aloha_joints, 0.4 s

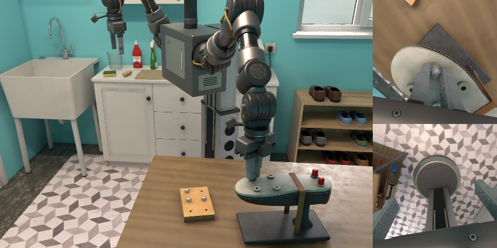R joints 159 7 -122 113 -40 54 -159, 381 -64 399, 0 0 -100, 0 -100 0, 110. L joints -17 132 -60 88 -7 42 23, 239 773 186, 0 0 -100, -99 -14 0, 15. Torso joints 740. Camera 765 1437 726, -39 -82 -42, -90 44 -1
[-0.296, 2.304, -1.055, 1.539, -0.124, 0.725, 0.399, 0.13, 2.768, 0.130, -2.138, 1.975, -0.693, 0.947, -2.774, 1.00, 0.740]

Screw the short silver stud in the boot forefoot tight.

[-0.426, 2.349, -1.150, 1.539, 0.156, 0.727, -0.426, 0.09, 2.767, 0.131, -2.138, 1.976, -0.692, 0.946, -2.774, 1.00, 0.740]
